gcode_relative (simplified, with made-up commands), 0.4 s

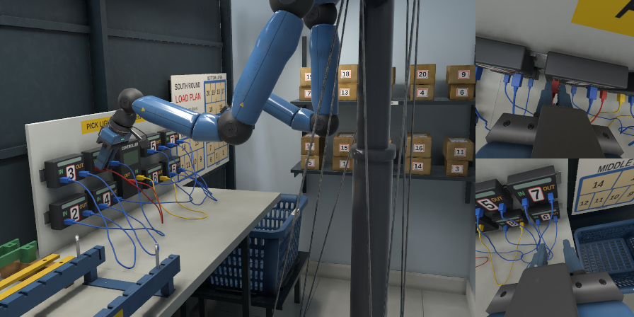R 501 -303 249, 71 0 -71, -1 -100 0, 34. L 661 235 225, 52 0 -85, -1 -100 0, 15. Base. Camera -188 1411 495, 32 -93 -19, -95 -33 -3

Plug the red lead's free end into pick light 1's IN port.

T2 G91 G1 X-0.7 Y0.1 Z0.4 A-0.1 B2.0 C0.7 S0.0
M100 (base) 0.3 0.0 0.0
